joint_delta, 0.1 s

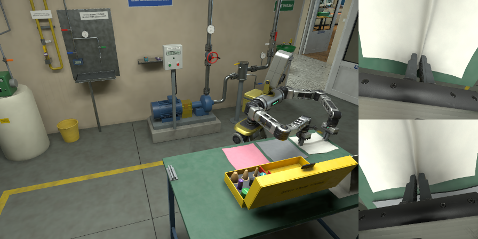R joints 83 20 -92 109 -100 83 25, 366 3 18, 4 10 -99, 90 -43 0, 7. L joints 87 46 -94 95 -88 81 -67, 463 200 17, -4 -9 -100, -91 43 0, 8. Torso joints 366. Base. Camera 845 -1603 1037, -66 57 -49, 66 75 -2

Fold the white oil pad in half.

R516496512506517517508501 L513508509509513516499501 B500500500
